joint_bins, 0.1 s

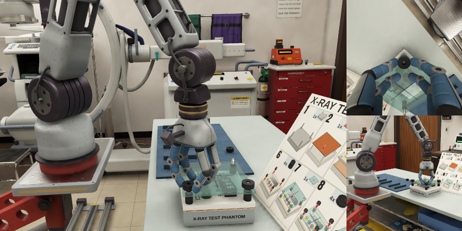R joints 32 18 131 0 31 -167, 613 -211 100, 0 0 -100, -70 71 0, 23, tips 19 -19 147, 18 19 147, -18 16 145, -18 -16 145. Torso joints 425. Base. Camera 540 -774 405, 5 96 -26, 100 -6 -3

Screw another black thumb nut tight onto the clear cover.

128 128 128 128 128 128 14 128 129 127 128 126 127 128 126 127 128 129 127 128 128 128 128
